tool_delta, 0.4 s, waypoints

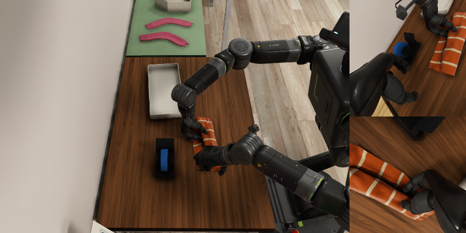R 98 1053 869, 74 67 5, -67 74 -5, 10, tips 14 32 125, 24 57 125, 6 57 125, -10 42 58, -22 41 52. L 112 950 637, 0 100 0, 85 0 -53, 52, tips 15 -13 125, 24 -80 125, 7 -80 125, -10 -40 66, -22 -39 60. Base. Camera 1078, -1 74 68, 100 1 0

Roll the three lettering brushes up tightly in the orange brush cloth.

R500492501498500499528t501488498i500515500m500519500r500498507l500499504 L500500500500500500501t500500500i500500500m500500500r500500500l501500499 B500500500
